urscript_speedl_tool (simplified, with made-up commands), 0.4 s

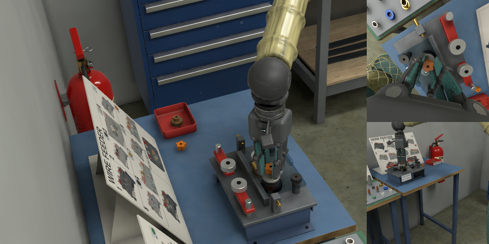R 103 864 939, 0 100 -1, -88 0 48, 23. Camera 1009, -7 61 79, 99 11 0

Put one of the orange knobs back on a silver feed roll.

speedl(in_tool([-0.002, 0.000, -0.002, -0.02, 0.00, 2.17]), a=5)
rq_move(253)
